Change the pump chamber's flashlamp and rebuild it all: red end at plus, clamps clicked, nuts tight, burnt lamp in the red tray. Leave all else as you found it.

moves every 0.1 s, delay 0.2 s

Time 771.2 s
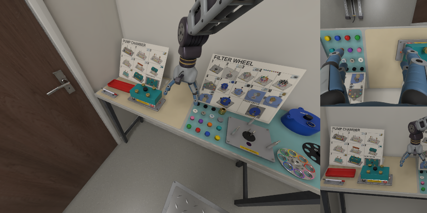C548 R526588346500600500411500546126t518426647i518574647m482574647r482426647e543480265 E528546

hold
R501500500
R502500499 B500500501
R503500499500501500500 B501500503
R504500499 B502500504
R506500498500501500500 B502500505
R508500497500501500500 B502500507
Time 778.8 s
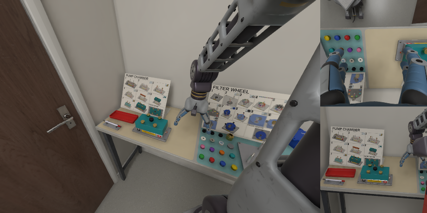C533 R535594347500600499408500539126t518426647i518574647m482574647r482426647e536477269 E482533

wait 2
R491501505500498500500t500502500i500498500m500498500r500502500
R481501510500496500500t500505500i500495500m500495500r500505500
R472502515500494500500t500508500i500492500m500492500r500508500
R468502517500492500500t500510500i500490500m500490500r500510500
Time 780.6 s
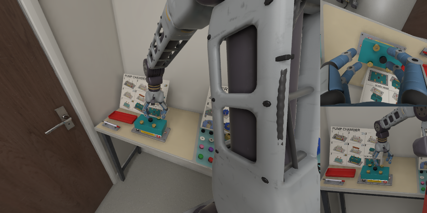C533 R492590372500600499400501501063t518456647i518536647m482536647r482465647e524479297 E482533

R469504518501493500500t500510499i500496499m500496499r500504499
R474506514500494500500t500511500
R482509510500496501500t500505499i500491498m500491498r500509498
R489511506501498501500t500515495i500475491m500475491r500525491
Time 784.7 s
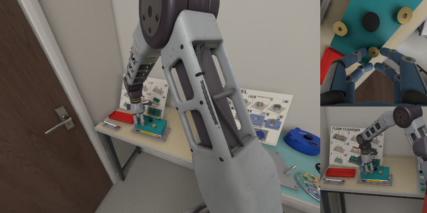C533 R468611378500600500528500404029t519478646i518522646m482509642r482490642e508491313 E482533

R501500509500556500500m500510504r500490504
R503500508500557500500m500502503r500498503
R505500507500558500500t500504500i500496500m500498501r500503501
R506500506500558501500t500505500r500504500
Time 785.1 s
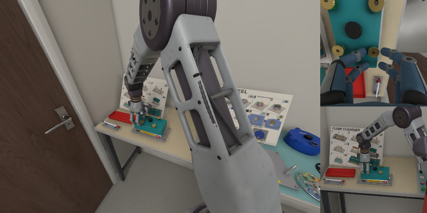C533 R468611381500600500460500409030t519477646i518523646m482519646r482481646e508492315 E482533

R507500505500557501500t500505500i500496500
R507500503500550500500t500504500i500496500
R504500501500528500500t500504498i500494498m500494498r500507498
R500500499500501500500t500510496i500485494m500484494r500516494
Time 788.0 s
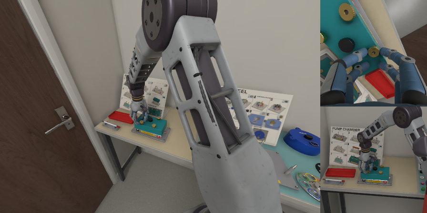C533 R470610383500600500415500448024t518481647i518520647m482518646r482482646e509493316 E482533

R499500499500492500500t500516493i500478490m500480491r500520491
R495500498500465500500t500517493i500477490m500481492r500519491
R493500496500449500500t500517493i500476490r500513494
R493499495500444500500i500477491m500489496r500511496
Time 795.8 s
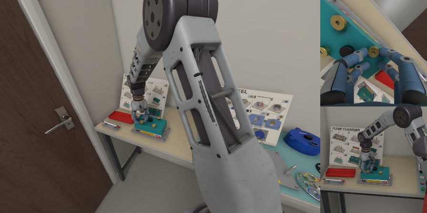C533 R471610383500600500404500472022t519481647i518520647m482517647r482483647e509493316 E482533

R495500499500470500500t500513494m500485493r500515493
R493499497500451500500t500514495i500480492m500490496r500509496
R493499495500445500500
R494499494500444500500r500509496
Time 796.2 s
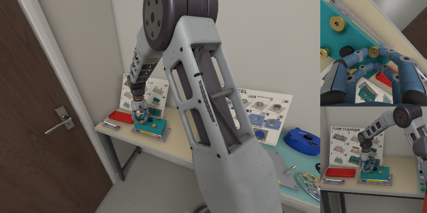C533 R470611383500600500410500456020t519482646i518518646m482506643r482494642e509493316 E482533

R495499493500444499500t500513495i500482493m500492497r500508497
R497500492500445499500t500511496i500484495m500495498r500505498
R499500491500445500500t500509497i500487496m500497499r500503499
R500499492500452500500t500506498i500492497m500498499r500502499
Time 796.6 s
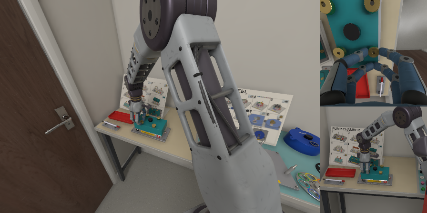C533 R468610381500600500463500407020t519483646i518518646m482505643r482494643e508492315 E482533

R500500496500472500500t500501500i500498500m500499500r500501500
R500500499500489500500t500500499i500501500m500500499r500500499
Rm500501500r500499500
Rt500499500i500500499
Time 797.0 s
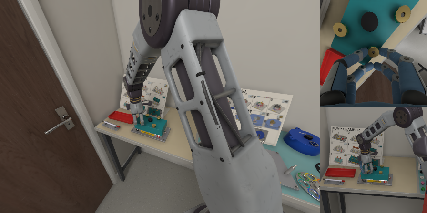C533 R468610378500600500528500404022t519482647i518519647m482506644r482493643e508491313 E482533

Rt500499500i500501499m500501500r500499500
Rt500496500i500504499m500504500r500496500
Rt500495500i500506500m500511502r500490502
R500500502500513500500t499497500i500504500m500513502r500488502
R500500505500536500500t499500500i500501500m500511502r500490502
R501500508500551500500i500499501r500494502
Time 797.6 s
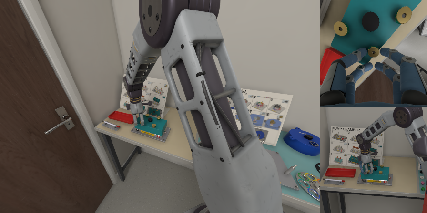C533 R468610378500600500529500404030t519477647i518523646m482511644r482488644e508491313 E482533

R502500509500556500500
R503500508500557500500t500503500i500498500m500498501r500502501
R505500507500558501500t500505500i500495500m500497501r500504500
R507500505500558501500t500505500i500494500m500496501r500505500
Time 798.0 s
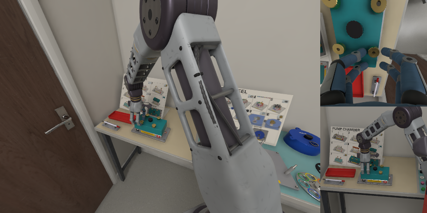C533 R468610380500600500474500404032t518477647i518524647m482521646r482479646e508492315 E482533

R508500504500557500500t500504500i500495500m500496500r500504500
R506500502500544500500t500501499i500498499m500498499r500501499
R503500501500520500500t500507497i500490496m500490496r500509496
R498500499500491500500t500514494i500481492m500482492r500517492
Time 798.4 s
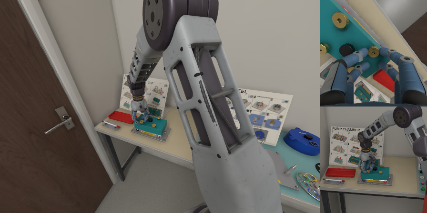C533 R471610383500600500405500467023t518481647i518520647m482518647r482483647e509493316 E482533

R494500498500465500500t500517493i500476489m500478490r500521490
R493500497500450500500i500477490m500485493r500515493
R493500495500445500500t500518493i500477490r500512495
R494499493500444499500
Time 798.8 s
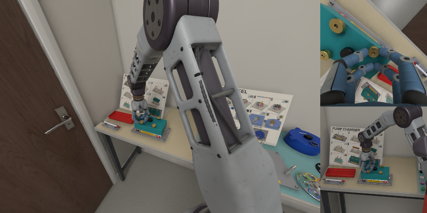C533 R471610383500600500408500462020t518482646i518518646m482506642r482494641e509493316 E482533

R496499492500444499500t500517493
R497500492500444500500
R499500491500445500500t500516493i500478491m500490495r500510495
R500499493500456500500t500508497i500489496m500495498r500505498
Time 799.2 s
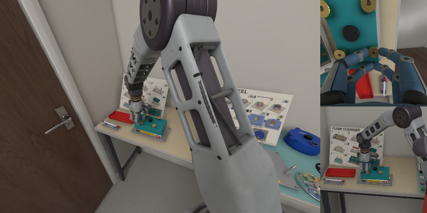C533 R468610381500600500457500410019t518483646i518518646m482506642r482494642e508492314 E482533

R501499496500476500500t499500500i500500501m500499500r500501500
R500500499500491500500t500499500i500501500m500501500r500499500
R500500500
Rt500500499i500500499m500501499r500499499
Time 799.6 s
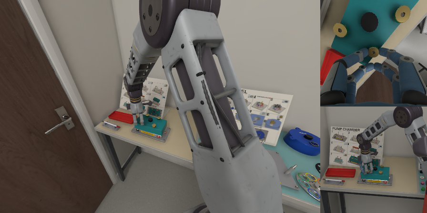C533 R468610378500600500527500404021t518482646i518519646m482506643r482494642e508491313 E482533

Rt500499500i500501500r500499500
Rt500496500i500504500m500503500r500496500
R500500500500502500500
R500500503500520500500t500498500m500507502r500493502
R500500507500542500500i500501500m500510503r500491503
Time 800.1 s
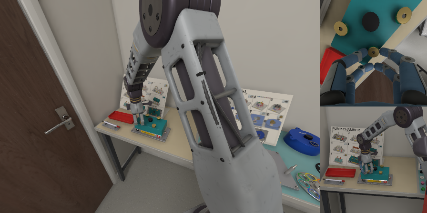C533 R468610378500600500529500404026t518479646i518521646m482508642r482492642e508491313 E482533

R501500509500554500500i500499500m500510503r500491503
R502500508500557500500i500500501m500505503r500495503
R504500507500557500500t500504500i500496500m500499502r500501502
R505500507500557501500i500495500
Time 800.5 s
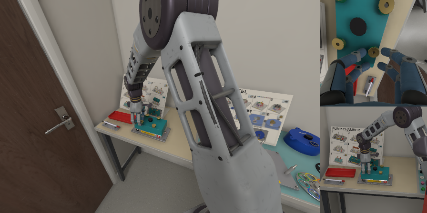C533 R468610380500600500478500403031t518477646i518524646m482518645r482483645e508492314 E482533

R507500505500558501500t500504500i500495500m500497500r500503500
R508500504500556500500t500504500i500495500m500498500
R505500502500537500500t500505498i500492497m500492497r500508497
R501501501500512500500t500511496i500483493m500483493r500517493
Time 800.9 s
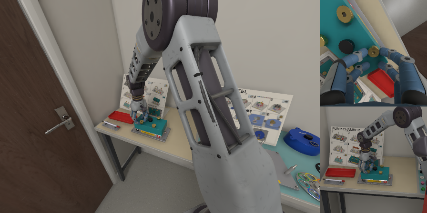C533 R470610383500600500417500444024t518480646i518520647m482518647r482483647e509493316 E482533

R497500499500483500500t500516493i500476489m500477489r500523489
R494500497500459500500m500483492r500517492
R493500495500447500500t500517493i500477490
R494500494500444500500t500516494r500512495
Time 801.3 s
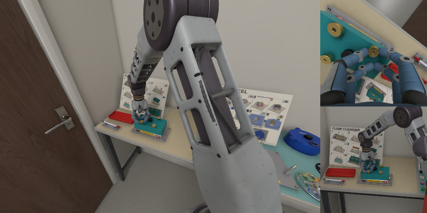C533 R471610384500600500404500474020t518482646i518518646m482506642r482494642e509493316 E482533

R495499493500444499500i500478491m500488495
R496499492500445499500t500515494i500479491m500489495r500511495
R498500492500445500500t501513495i500481493m500490496r500510496
R500500492500445500500t500511496i500485495m500493497r500507497
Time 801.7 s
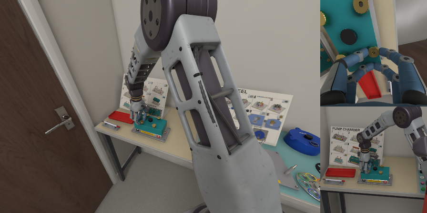C533 R468610381500600500453500412019t518483646i518518646m482506643r482495643e508492315 E482533

R501500494500461500500t500504499i500493498m500497499r500503499
R501500497500482500500t499500500i500499500m500500499r500500499
R501500499500494500500t500499500i500501500m500500499r500499500
R500500500m500501500
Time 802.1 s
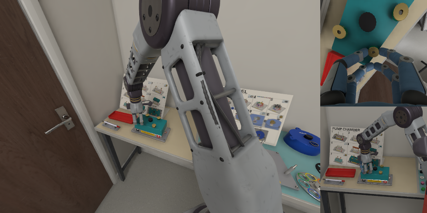C533 R468610378500600500520500402020t518482646i518518646m482506643r482494643e508491313 E482533

Rt500499500r500499500
Rt500498500i500502500m500502500r500498500
Rt500495500i500505500m500507501r500493501
R500500501500504500500m500512502r500488502
R500500504500524500500t500498500i500503500m500512503r500488503
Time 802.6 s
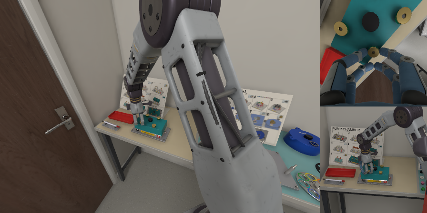C533 R468610378500600500529500404025t518480647i518520647m482508643r482492643e508491313 E482533

R500500507500546500500t500501500i500500499
R501500509500556500500i500499500m500505501r500495501
R502500508500557500500t500502500i500498500m500499501r500501501
R504500507500557500500t500505500i500496500m500496500r500504500
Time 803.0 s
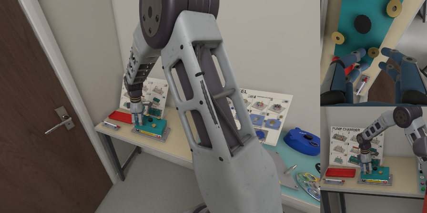C533 R468610379500600500505500400033t518476647i518524647m482519646r482481646e508492314 E482533

R506500506500557501500t500505500i500495500
R507500505500557501500t500505500m500496500r500504500
R507500503500553500500t500501500i500496500
R505500502500533500500t500505498i500495498m500495498r500505498
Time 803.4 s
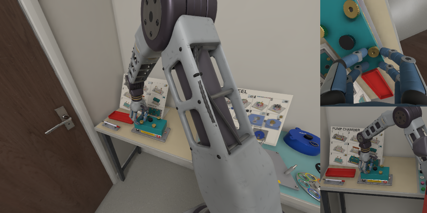C533 R470610383500600500421500439024t518481647i518521646m482518647r482482647e509493315 E482533

R501500500500507500500t500511495i500486494m500486494r500514494
R497500499500478500500t500517493i500478490m500479490r500521490
R493500497500455500500t500517493i500477490m500482492r500518492
R493499495500446500500t500518493i500476490r500513494
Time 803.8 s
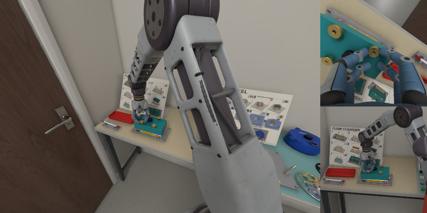C533 R472610384500600500401500483021t518482646i518519646m482512644r482488644e509492316 E482533

R493499494500445499500t500517493i500477491r500512495
R495500493500444499500i500478491m500489495r500511495
R496500492499444500500t500515494i500480492m500491496r500509496
R498499491499444500500t500513495i500482493m500493497r500507497
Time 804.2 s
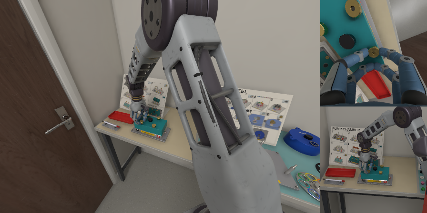C533 R469610382500600500438500421019t518483646i518518646m482506642r482495642e508492315 E482533

R500499492500448500500t500510497i500487496m500495498r500505498
R501500495500466500500t500503499i500495499m500498499r500502499
R501500498500485500500t500500499i500500499m500500499r500500499
R500500499i500501500m500501500r500499500
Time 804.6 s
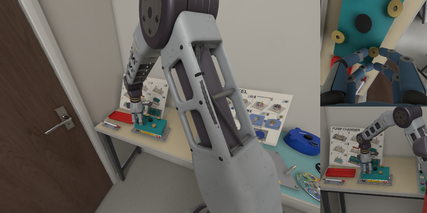C533 R468610378500600500516500401020t518482647i518518646m482506643r482494643e508491313 E482533

Rt500500499
R500500500500500500500t500499500i500501500m500501500r500499500
Rt500498500i500503500m500503500r500497500
Rt500495500i500505500m500508501r500491501
R500500502500509500500t500496500i500504500m500511503r500488503
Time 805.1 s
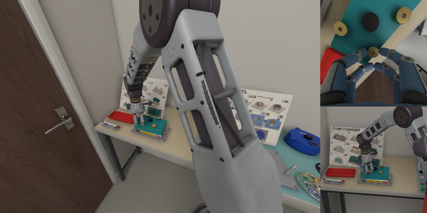C533 R468610378500600500529500404024t518480646i518520646m482508643r482492643e508491313 E482533

R499500505500532500500t500499500i500502500m500511503r500489503
R500500508500551500500t500503500i500497500m500502502r500499502
R502500509500559500500t500504500i500496500m500498501r500502501
R504500508500560500500t500504500i500496500m500497501
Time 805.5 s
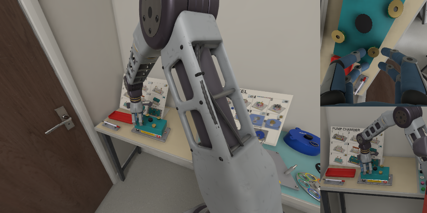C533 R468610379500600500498500400032t518477646i518524646m482519646r482481646e508491313 E482533

R505500507500560500500t500504500i500496500
R505500505500550500500t500504500i500496500
R503500503500526500500t500501500i500499500m500498500r500501500
R500500500500497500500t500507497i500490496m500489495r500510496
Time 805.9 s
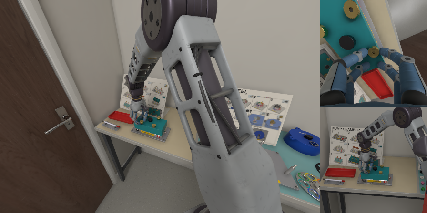C533 R469610382500600500428500431024t518481646i518520646m482517647r482484646e508493315 E482533

R496500497500469500500t500513494i500481492m500480491r500519492
R494500494500450500500t500516493i500476489m500478489r500522490
R495500492500444500500i500477490m500486493r500514493
R497499491500443500500t500516494i500476490m500487494r500514494
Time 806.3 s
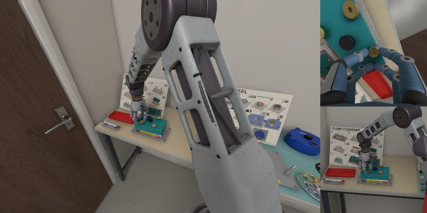C533 R469610382500600500433500425020t518483646i518518646m482505642r482494642e508493315 E482533

R499499491500442500500
R500500492500451500500t500510496i500486495m500492496r500508496
R501500496500471500500t500502499i500498499m500498499r500501499
R500499499500489500500t500500499i500501500m500500499r500499500
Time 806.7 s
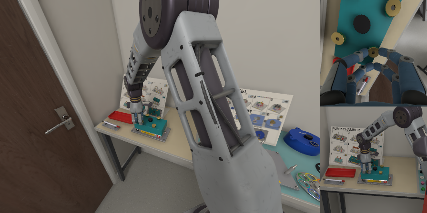C533 R468610379500600500503500400019t518483646i518518646m482505642r482494643e508491313 E482533

R500500500t500499500m500501500
R500500500i500501500r500500499
R500500500500500500500t500499500m500501500r500499500
Rt500497500i500503500m500503500r500497500
Rt500496500r500497500
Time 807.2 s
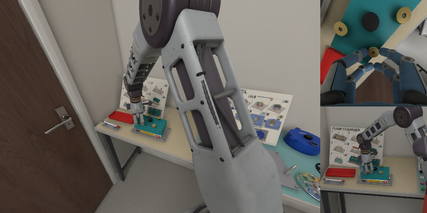C533 R468610378500600500529500404025t518480646i518520646m482507643r482492643e508491313 E482533

Rt500498500m500506501r500494501
R500500502500511500500m500510502r500490502
R500500505500534500500m500511503r500490503
R500500508500553500500t500502500i500498500m500503503r500498502
R502500509500559500500t500504501i500496501m500500502r500501502
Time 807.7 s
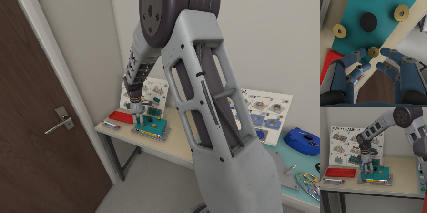C533 R468610378500600500516500401030t518477646i518523646m482515644r482484644e508491313 E482533

R504500508500559500500m500497501r500503501
R505500507500559500500t500504500i500496500
R505500505500548500500t500503499i500495499m500496499r500504499
R503500502500524500500t500509496i500487495m500487495r500513495
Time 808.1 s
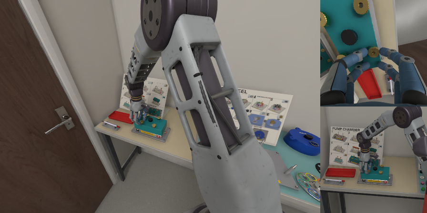C533 R469610382500600500443500418024t518480647i518520647m482517646r482483647e508492315 E482533

R499500499500495500500t500515493i500478490m500479490r500521490
R496500497500467500500t500516493i500477490m500481491r500519491
R495500494500449500500t500517494i500477490m500487494
R495499492500443500500t500516494
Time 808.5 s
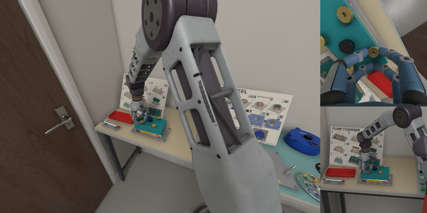C533 R470610383500600500421500438020t518483646i518518646m482506642r482494642e508493316 E482533

R497499492500442500500m500488495r500512495
R499500491500443500500t500514494i500480492m500490496r500510496
R500500493500453499500t500508497i500488496m500495498r500506498
R500500496500473499500t500501500i500499500m500499499r500501499
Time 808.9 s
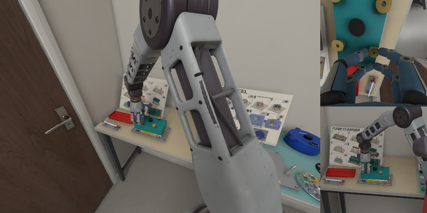C533 R468610379500600500494500400019t518483646i518518646m482505643r482494643e508492314 E482533

R500500498500490500500t500499500i500501500m500500499r500500499
Rm500500499r500499499
R500500500t500499500m500501500
Ri500501500m500501500r500499500
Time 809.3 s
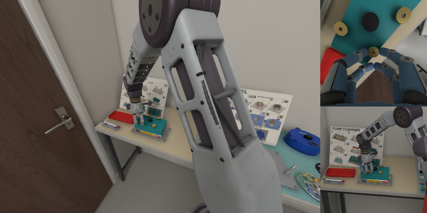C533 R468610378500600500529500404023t518481647i518520647m482507643r482493643e508491313 E482533

Rt500496499i500504499m500504500r500496500
Rt500495499i500505500m500511502r500490502
R500500503500517500500t500496500i500504500m500512503r500488503
R500500507500542500500t500499501i500501501m500506504r500494504
R501500509500556500500t500504500i500496500m500500502r500500502
R503500509500559501500t500505500
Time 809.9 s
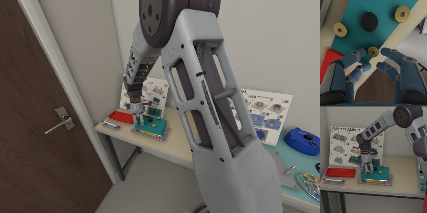C533 R468610378500600500526500403031t518476646i518523646m482514644r482486644e508491313 E482533

R504500508500560501500t500505500i500495500r500502500
R505500507500559500500t500504500i500495500
R504500504500541500500t500501500i500499500m500498500r500502500
Rt500506498i500491497m500490497r500509497
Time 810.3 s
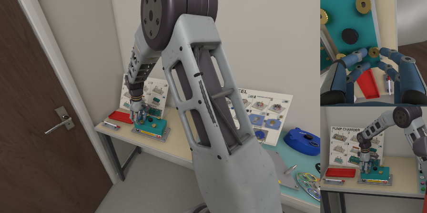C533 R469610382500600500447500415026t518480646i518521646m482516646r482484646e508492315 E482533

R499500498500485500500t500512495i500482492m500482492r500518492
R496500495500459500500t500516493i500476489m500478489r500522489
R495500493500446500500i500478491m500486493r500514493
R496500492500443499500t500516494i500477491m500486494r500514494
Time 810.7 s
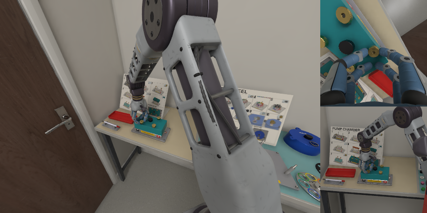C533 R470610383500600500420500441021t518482646i518519646m482507643r482492644e509493315 E482533

R497499491500442499500
R499499491500443500500t500514495i500479492m500488495r500513495
R501500494500459500500t500507498i500491497m500494497r500506497
R501500497500480500500t500500499i500500499m500500499r500500499
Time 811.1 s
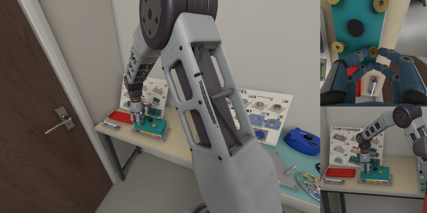C533 R468610380500600500490500401019t518483646i518518646m482505643r482494643e508492314 E482533

R500500499500493500500t500500499i500501500m500500499r500499499
Rt500500499m500501499
Rt500499500i500501500r500499500
Rt500499500i500502500m500502500r500498500
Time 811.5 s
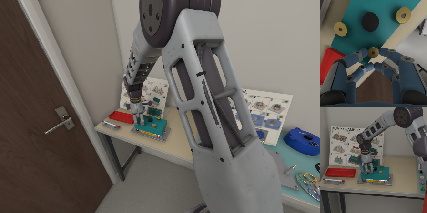C533 R468610378500600500529500404023t518481646i518519646m482507643r482493643e508491313 E482533

Rt500496500i500504500m500503500r500497500
R500500501500504500500t500497500r500497500
R500500504500524500500i500502500m500507501r500493501
R500500507500545500500i500499500m500510503r500490502
R501500508500555500500i500499500m500510503r500490503
